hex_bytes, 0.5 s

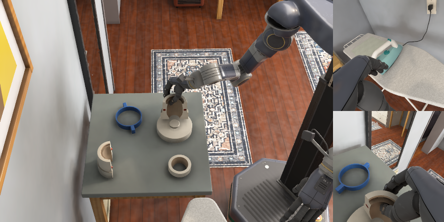R 14 1231 1102, -36 90 -25, -52 3 86, 12, tips 15 33 124, 23 59 125, 6 61 125, -10 43 56, -22 42 51. L 343 1045 548, -34 94 5, 45 11 88, 96, tips 15 12 123, 21 -106 124, 4 -106 125, -13 -107 122, -28 -104 102. Base. Camera 1358, 0 76 65, 100 0 0

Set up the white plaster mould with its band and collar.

7D07DB89A7DD7D17F5FFF800800800800800800800800800800800800800800800800800800800800800000800800800800800800800800800800800800800800800800800800
